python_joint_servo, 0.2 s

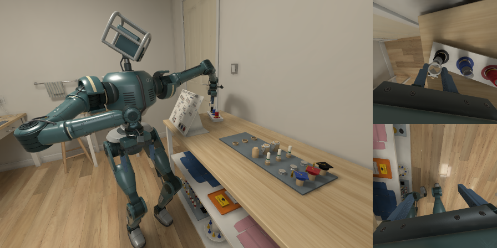R joints 70 48 -75 121 -101 97 -110, 379 -173 108, 0 0 -100, 0 -100 0, 110. L joints 131 60 91 69 -133 -49 -65, -24 791 130, -23 18 -96, 75 -59 -30, 32. Torso joints 360. Base. Camera 953 -422 484, -70 63 -34, 68 73 -5
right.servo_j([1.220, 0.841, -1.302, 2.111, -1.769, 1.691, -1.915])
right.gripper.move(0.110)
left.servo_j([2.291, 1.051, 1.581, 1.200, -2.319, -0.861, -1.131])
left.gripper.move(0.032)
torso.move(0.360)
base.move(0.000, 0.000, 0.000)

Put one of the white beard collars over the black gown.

left.servo_j([2.278, 1.067, 1.599, 1.172, -2.326, -0.861, -1.123])
left.gripper.move(0.025)
